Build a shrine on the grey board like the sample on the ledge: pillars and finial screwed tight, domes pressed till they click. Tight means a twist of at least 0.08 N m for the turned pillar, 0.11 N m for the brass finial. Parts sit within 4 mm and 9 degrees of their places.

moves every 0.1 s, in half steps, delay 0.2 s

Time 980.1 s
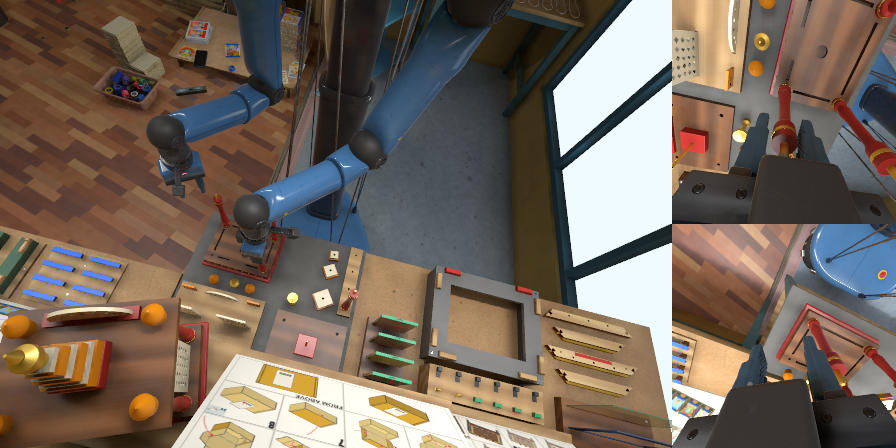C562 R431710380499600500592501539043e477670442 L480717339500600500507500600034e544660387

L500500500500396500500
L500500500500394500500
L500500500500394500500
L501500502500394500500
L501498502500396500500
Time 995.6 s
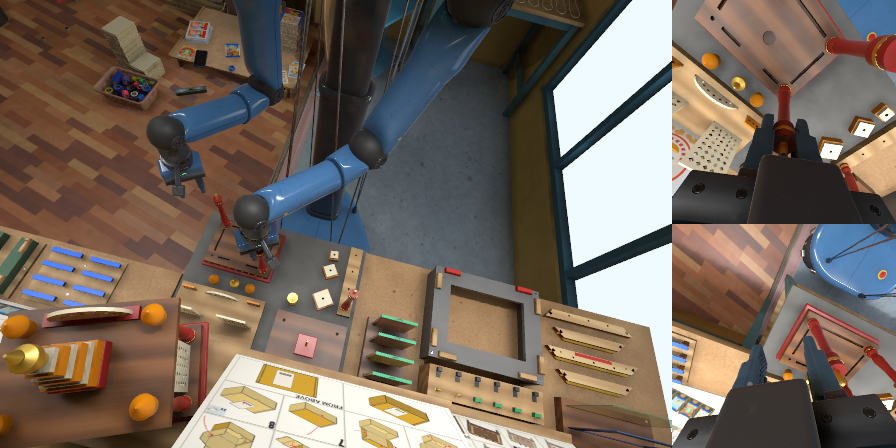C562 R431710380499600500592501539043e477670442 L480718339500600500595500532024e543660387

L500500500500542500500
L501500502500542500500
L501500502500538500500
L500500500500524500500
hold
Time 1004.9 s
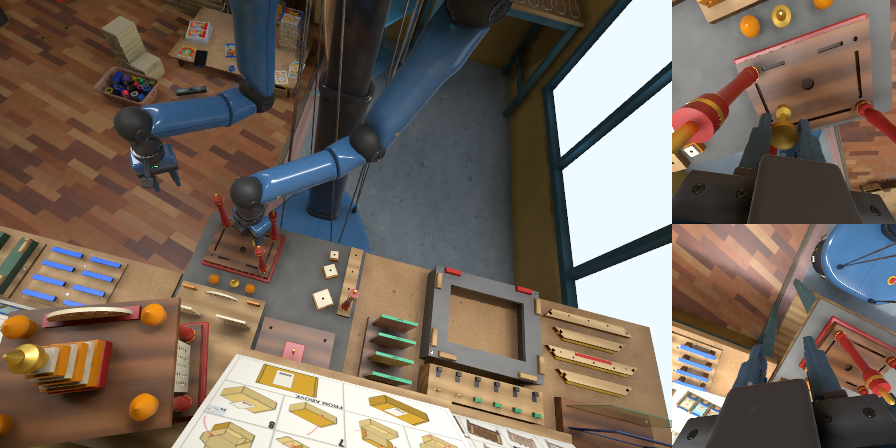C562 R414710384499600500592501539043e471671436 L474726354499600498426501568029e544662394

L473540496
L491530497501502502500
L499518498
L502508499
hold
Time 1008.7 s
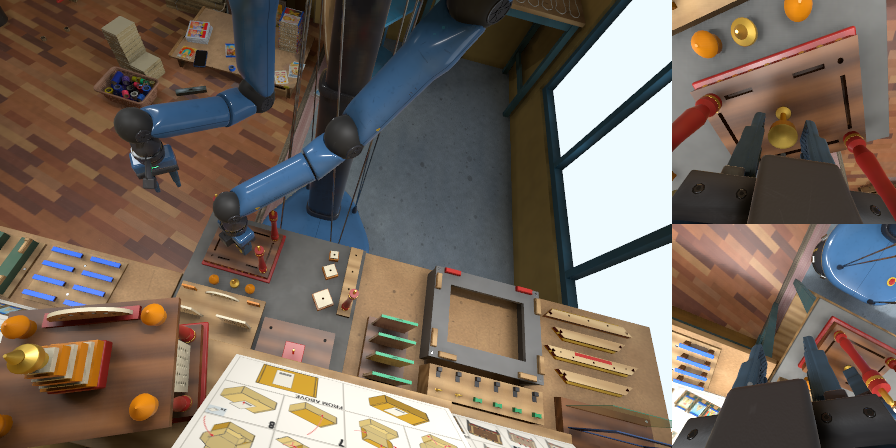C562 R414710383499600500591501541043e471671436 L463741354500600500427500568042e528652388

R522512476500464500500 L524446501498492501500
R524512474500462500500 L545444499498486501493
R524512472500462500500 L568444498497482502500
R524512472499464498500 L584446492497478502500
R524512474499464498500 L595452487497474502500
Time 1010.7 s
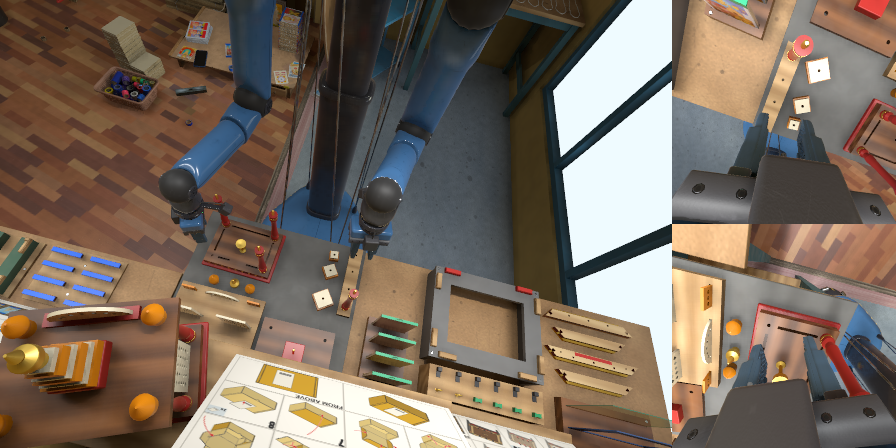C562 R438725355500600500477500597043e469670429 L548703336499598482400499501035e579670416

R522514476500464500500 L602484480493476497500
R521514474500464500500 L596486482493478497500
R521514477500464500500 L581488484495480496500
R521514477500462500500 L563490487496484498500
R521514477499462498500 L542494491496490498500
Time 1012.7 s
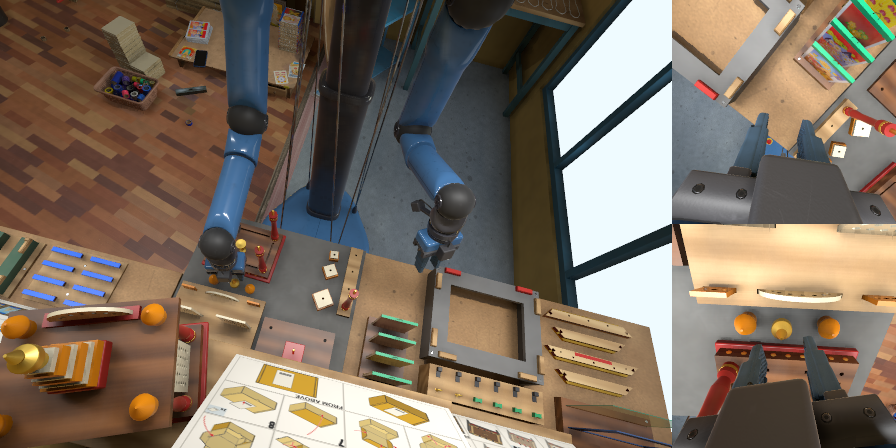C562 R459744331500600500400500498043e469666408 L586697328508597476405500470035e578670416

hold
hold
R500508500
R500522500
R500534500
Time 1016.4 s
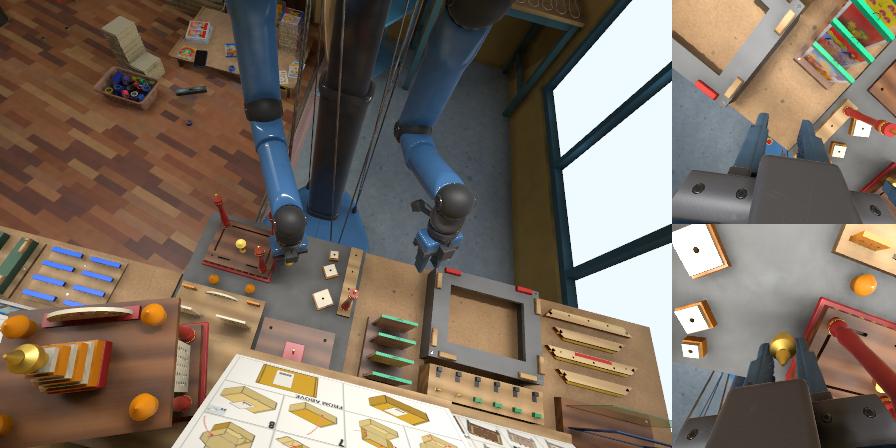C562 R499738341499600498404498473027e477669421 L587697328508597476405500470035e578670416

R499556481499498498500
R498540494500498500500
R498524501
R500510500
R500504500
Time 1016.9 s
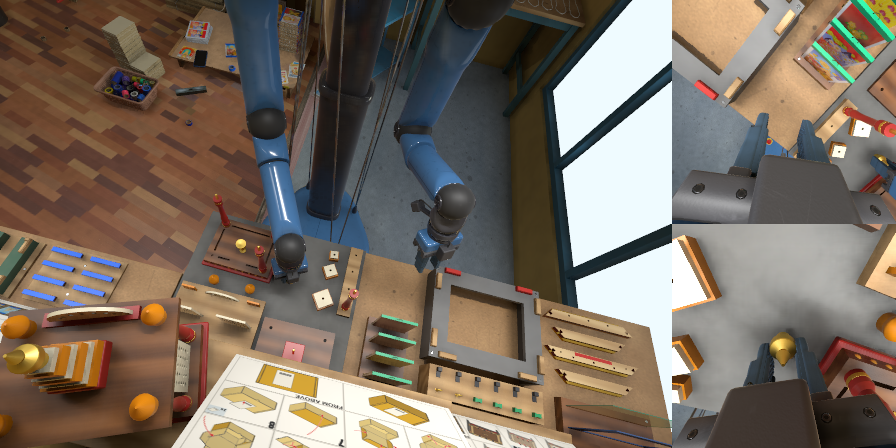C562 R500754335500600500404500470027e481665407 L586697328508597476405500470035e578670416

hold
hold
R500500500500500500516
hold
hold
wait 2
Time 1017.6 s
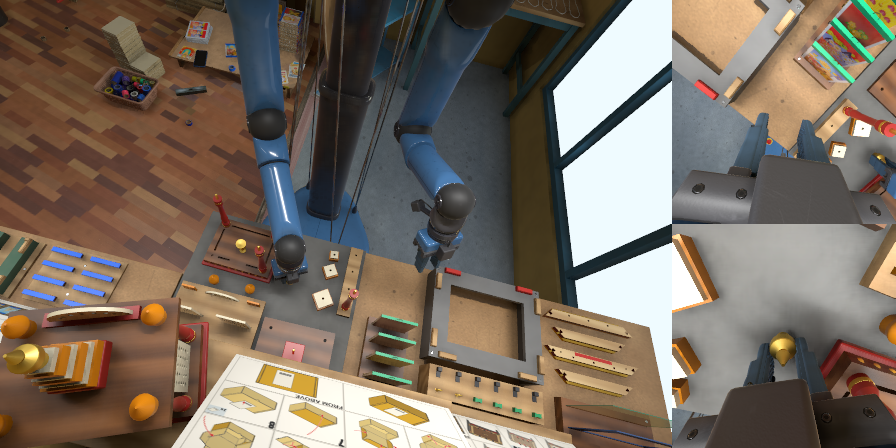C562 R500755335500600500404500470027e481665406 L586697328508597476405500470035e578670416

hold
R501496502
R501488502
R498476501
R500460500
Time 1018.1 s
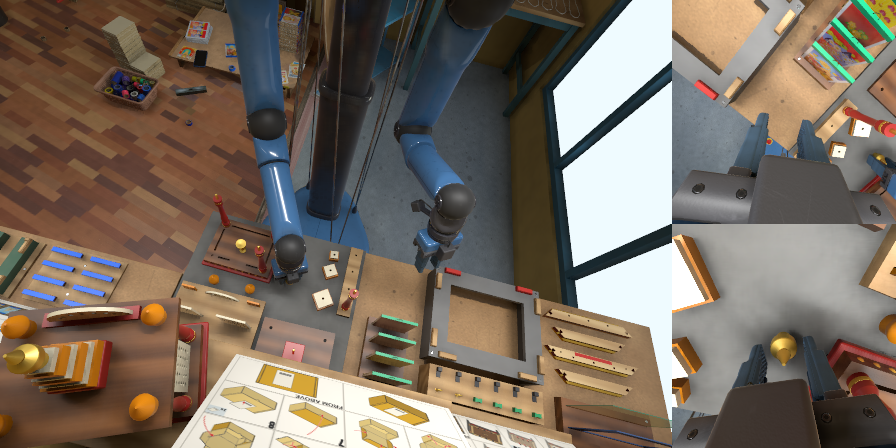C562 R500755335500600500404500470043e481665406 L587697328508597476405500470035e578670416

R500450500
R495452496500498500500
R487458492502494499477
R472458480502486499500
R457456468502478499500
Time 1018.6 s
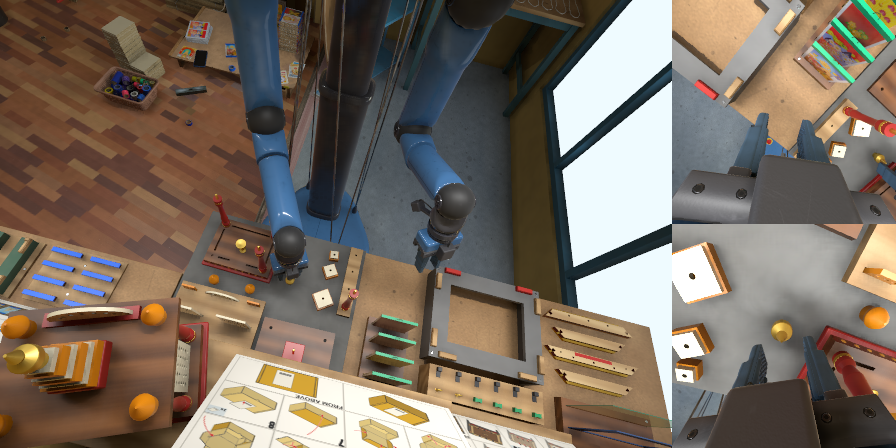C562 R499743335500600500405500469043e480666410 L587697328508597476405500470035e578670416

R441456462503470501500
R430460460503466501500
R421466464503464501500
R418474471501464502500
R416480479501464502500
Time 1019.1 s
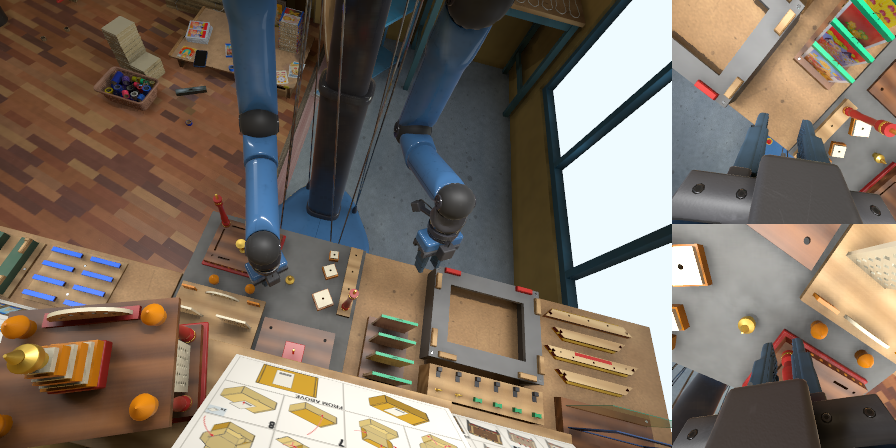C562 R484732326501600502416502446020e477664405 L587697328508597476405500470035e578670416

R412486487500464500500
R410494495498464501500
R411502500498464501500
R410506502498464501500
R410508505498464501500
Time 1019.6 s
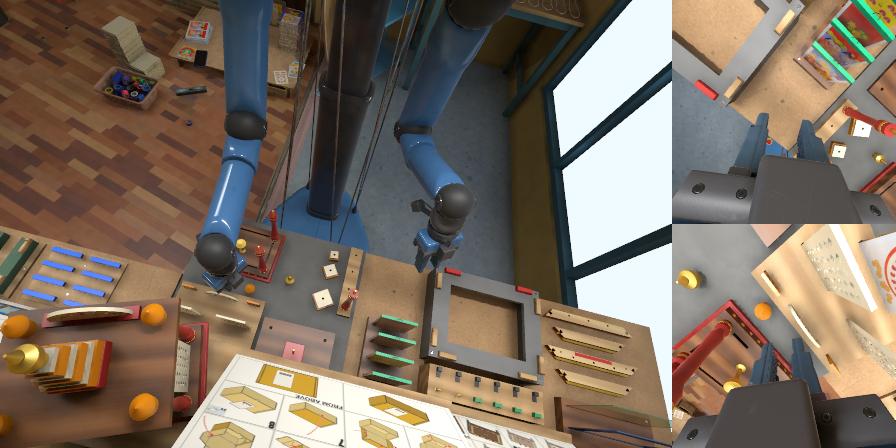C562 R460728322500600502439501421020e469663400 L587697328508597476405500470035e578670416

R412508506497464499500
R418510507497466499500
R431510508498472501500
R447508507500478500500
R465504502500486500500
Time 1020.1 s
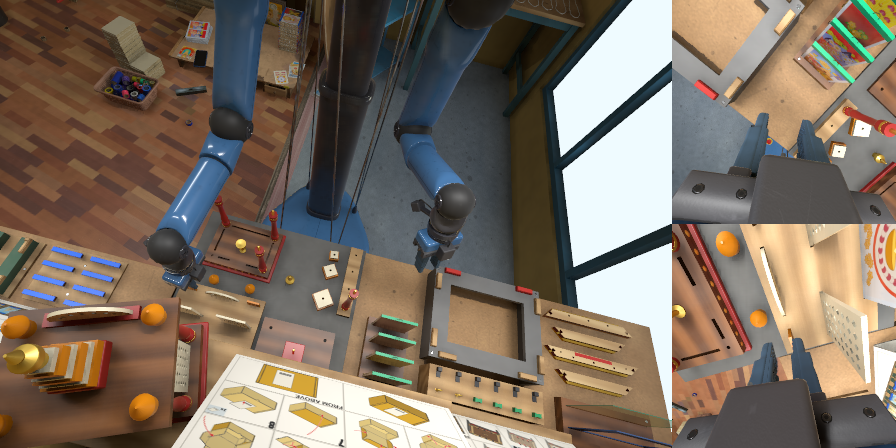C562 R436731323500600500468500405020e461661399 L586697328508597476405500470035e578670416

R479502502498492501500
R492500503
R497500502
hold
R500500500
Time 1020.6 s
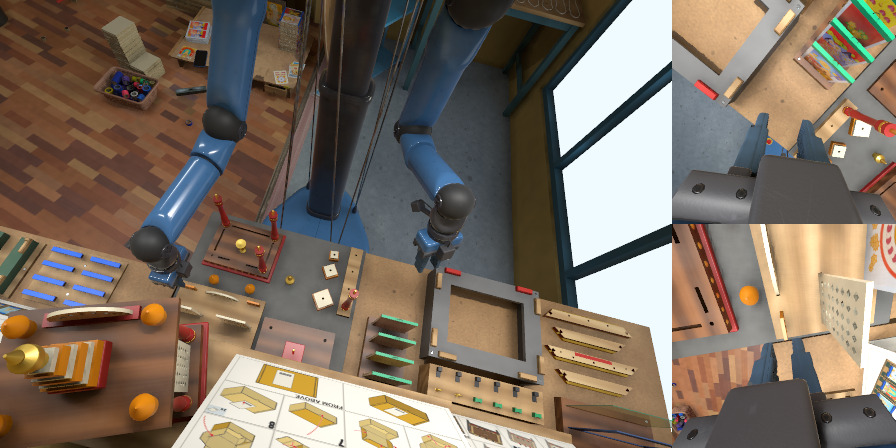C562 R429732324500600499478500402020e458660398 L587697328508597476405500470035e578670416

L500500500
R500510500e500510500 L500510500e500510500
R500526500e500526500 L500526500e500528500
R500540500e500538500 L500540500e499540503
R500544500e499540498 L500546500e499542503
R500542500e499540498 L500544500e499540503
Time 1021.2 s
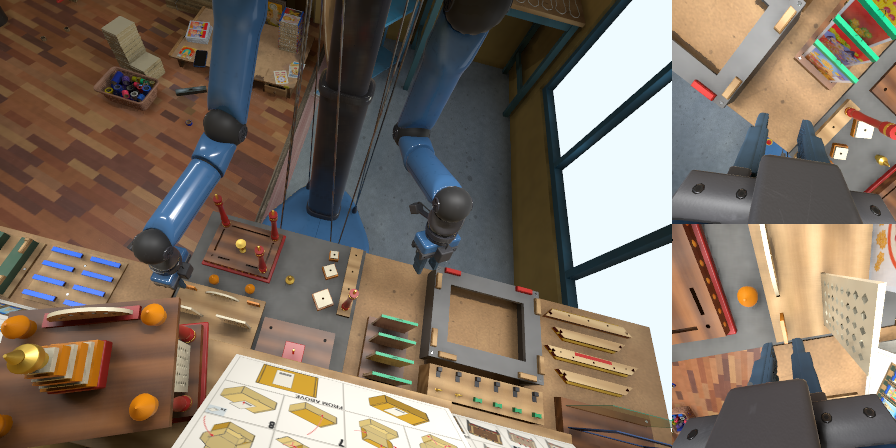C562 R429736324500600500478500403020e457663398 L586701328508597476405500470035e578673416

R500534500e500540500 L500534500e500540500
R500518500e500528500 L500516500e501528497
hold
hold
R501500502
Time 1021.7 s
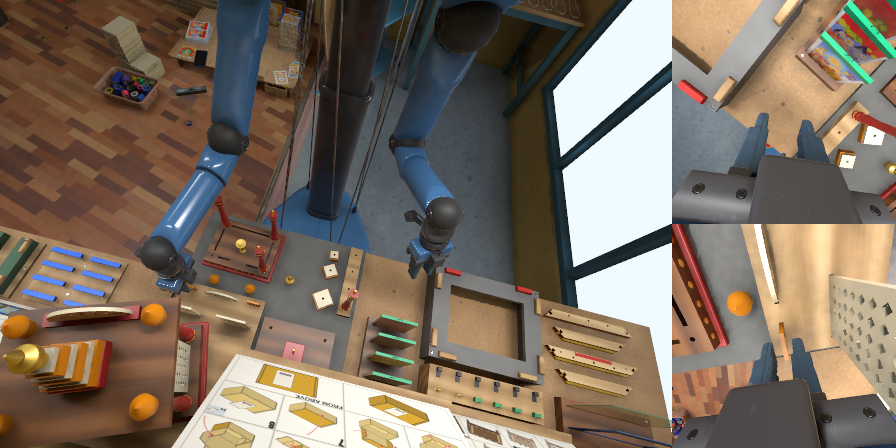C562 R429745324500600500478500403020e457673398 L586710328508597476405500470035e578683416

hold
hold
R500506500
R500512500
R500522500
R501530502
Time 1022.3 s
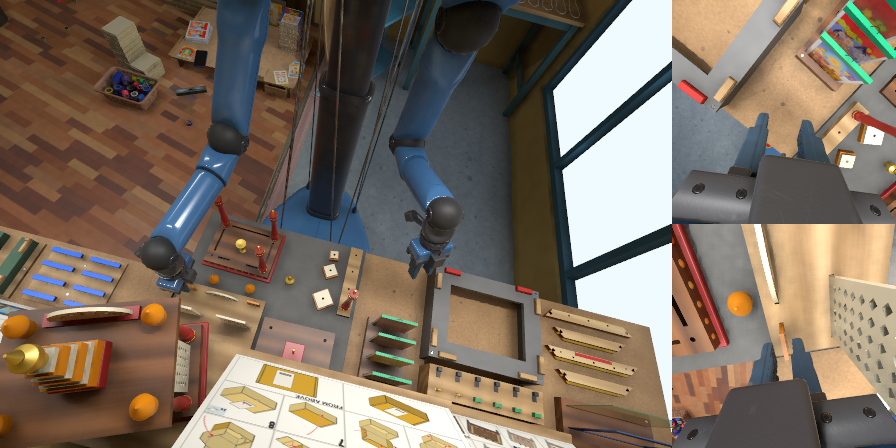C562 R429745324500600500478500403020e457673398 L586710328508597476405500470035e578683416

R501528502
R500518500
R499510498
hold
hold
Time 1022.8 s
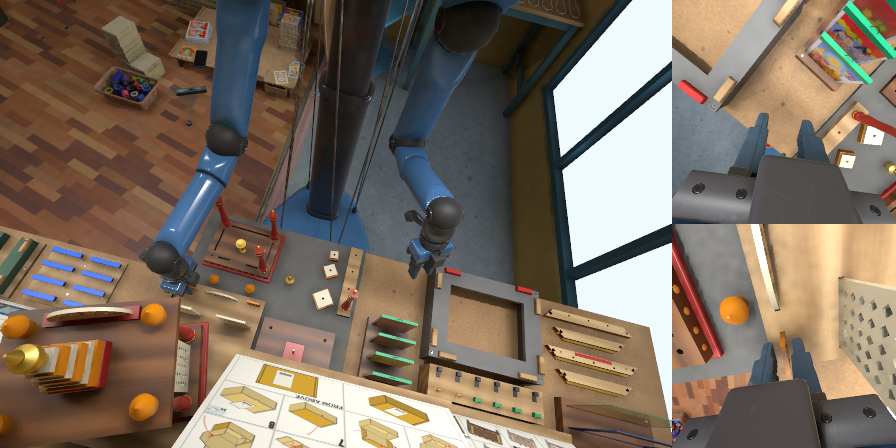C562 R429752324500600500478500403020e457672396 L586710328508597476405500470035e578683416

R501498502500500500480
R501500502
hold
hold
hold
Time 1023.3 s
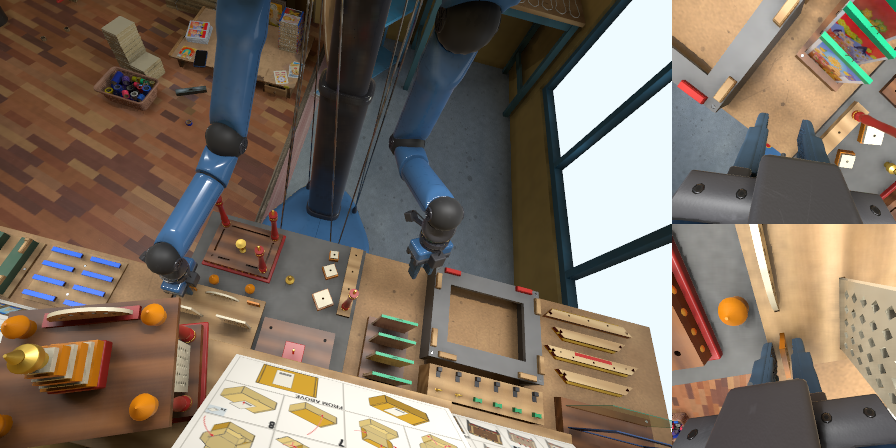C562 R429752324500600500478500403020e457672396 L586710328508597476405500470035e578683416

hold
hold
R500490500
R500480500
R501472502
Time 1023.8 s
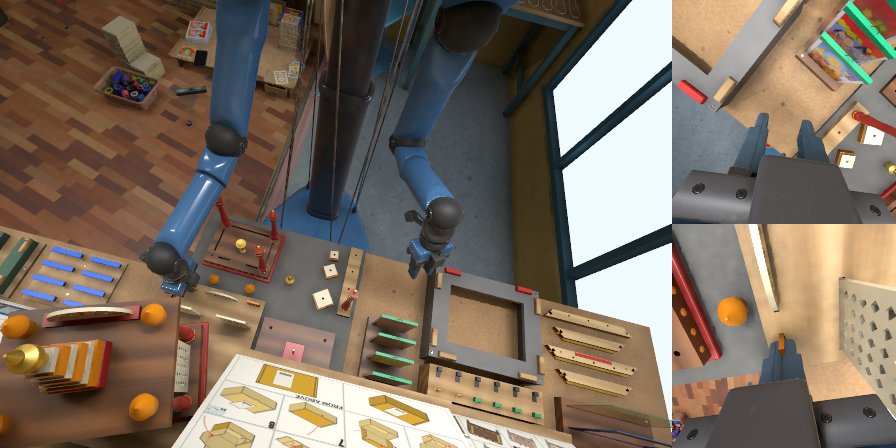C562 R429752324500600500478500403004e457672396 L586710328508597476405500470035e578683416

R503466505
R515462519
R529462536
R544470555500502500500 L501500502
R560480568
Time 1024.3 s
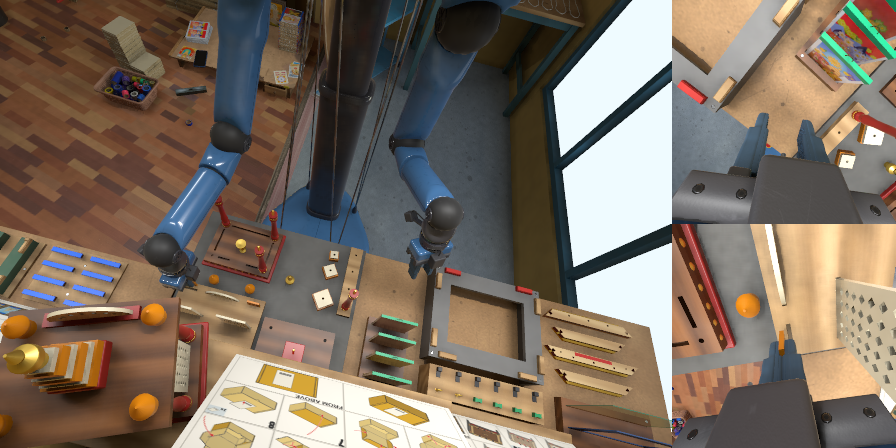C562 R430744326500600499478499403004e459674400 L586710328508597476405500470035e578683416

R564494570502502499500
R558506562
R546512547
R531514532
R517516518
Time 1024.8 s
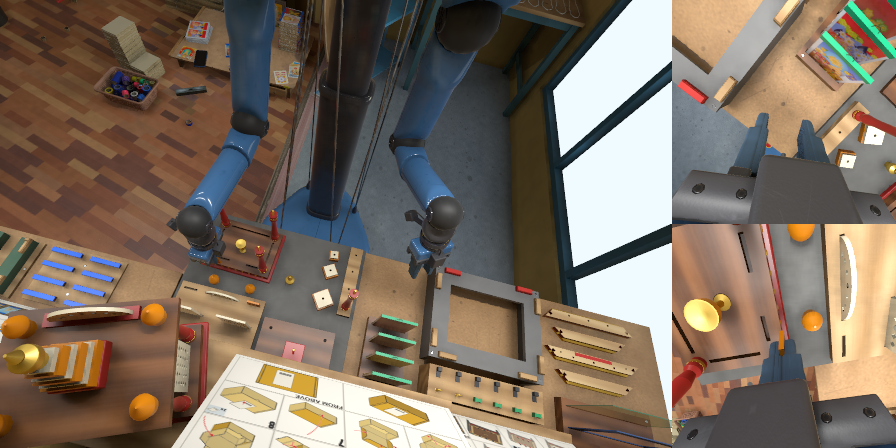C562 R446741343500600499476499403004e468681419 L587710328508597476405500470035e578683416

R507516507500502500500
R501510502
hold
R500500500
hold
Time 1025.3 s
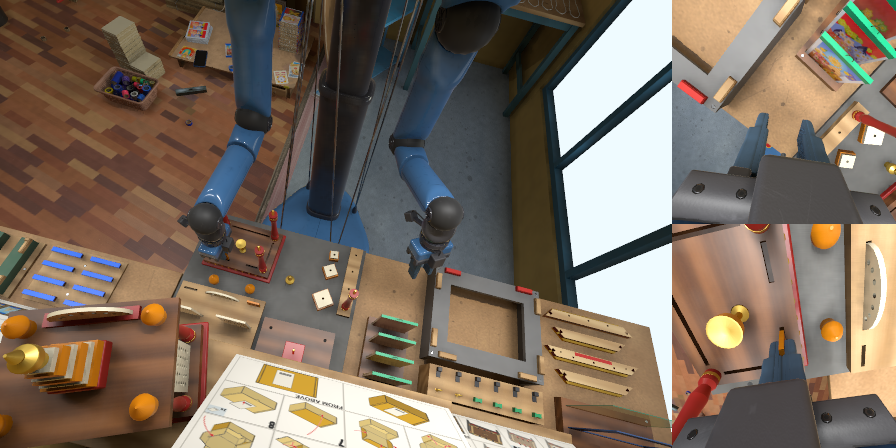C562 R450744347500600500475500403004e470682424 L587710328508597476405500470035e578683416

R500500500
R500502500
R500504500500498500500
R500506500
R500506500
R500508500
R500508500
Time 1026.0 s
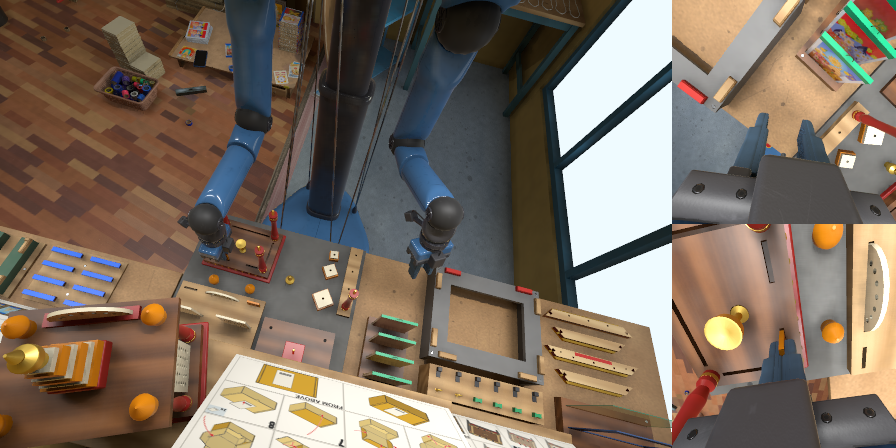C562 R450745347500600500476500403004e469682424 L587710328508597476405500470035e578683416

R500508500
R500508500501500502500
R500508500
R500508500
hold
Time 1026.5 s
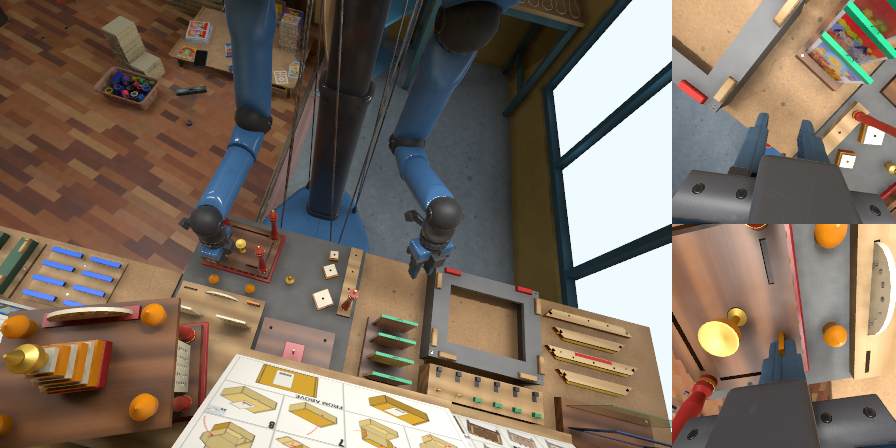C562 R450747347500600500476500403004e469682424 L587710328508597476405500470035e578683416

hold
hold
R500500500
hold
hold
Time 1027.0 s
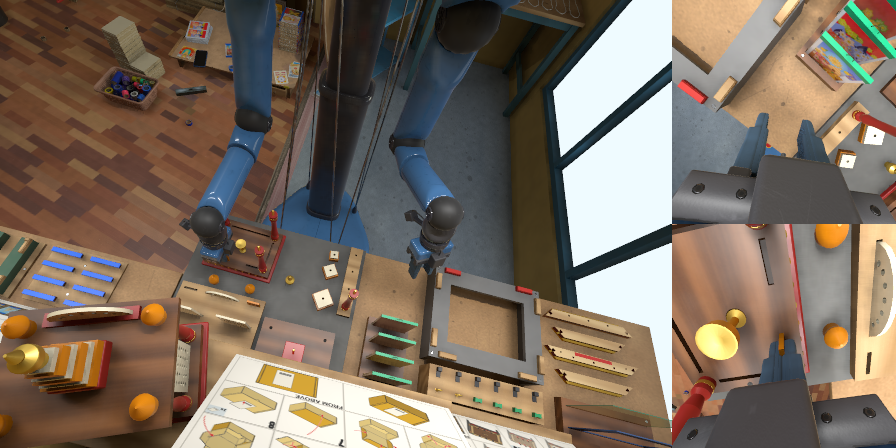C562 R450748347499600500476500403004e469682424 L587710328508597476405500470035e578683416

hold
R500500500500500500513
hold
hold
hold
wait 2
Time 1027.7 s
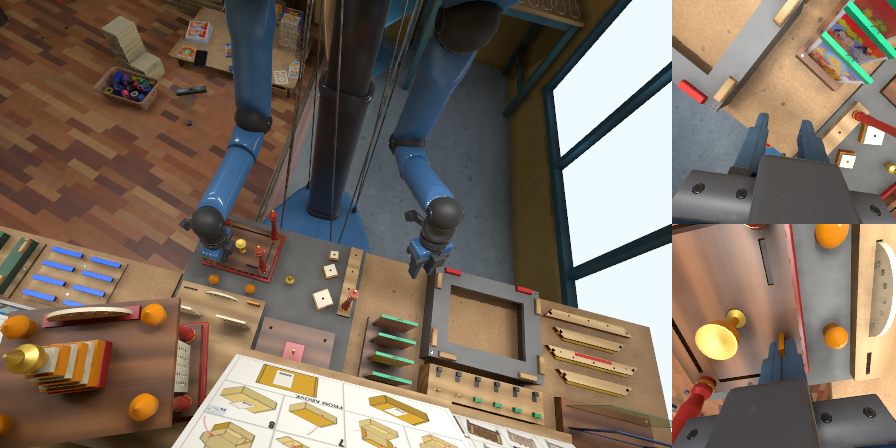C562 R450748347499600500476500403012e469682424 L587710328508597476405500470035e578683416

R500498500
R500490500
R500478500
R501470502
R502466499
R505472489499500496500
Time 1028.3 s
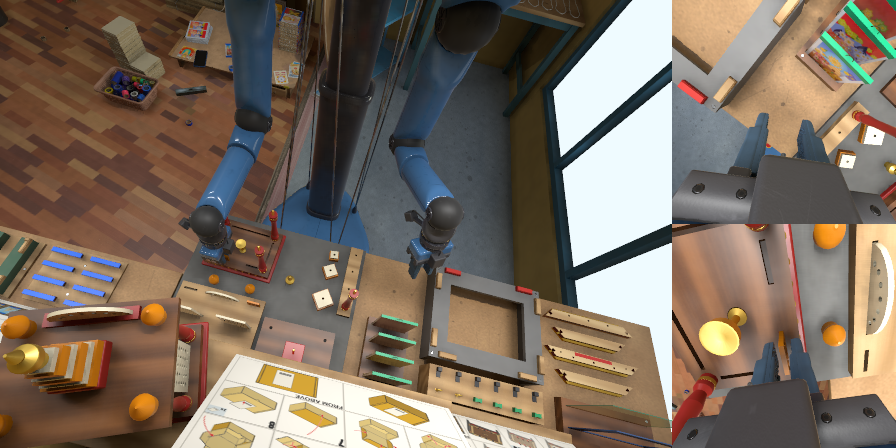C562 R450746347499600500476500403017e469682424 L587710328508597476405500470035e578683416

R513482477498500489500
R525490459497500481500
R536494442494498473503
R544496430493498468500
R551500425491500465500
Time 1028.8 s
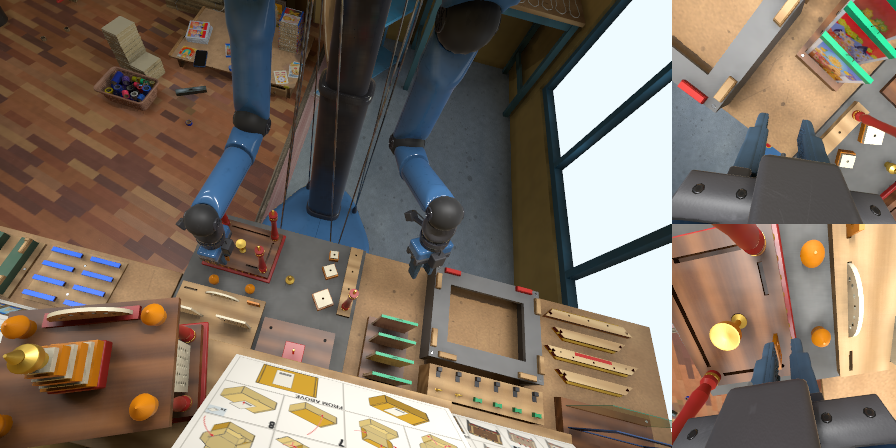C562 R453740342507600499476500403017e468682420 L587710328508597476405500470035e578683416

R553504424491500465500
R552508430492498467500
R545510441493498471500
R535512455494500477500
R524512472496500486500
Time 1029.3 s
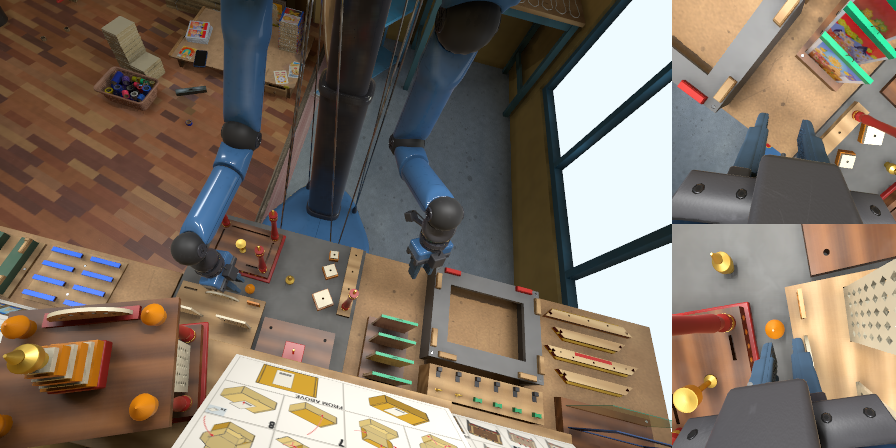C562 R466740321538592492478501403020e464676403 L587710328508597476405500470035e578683416

R517510486497500492500
R508506494
hold
hold
R504508499
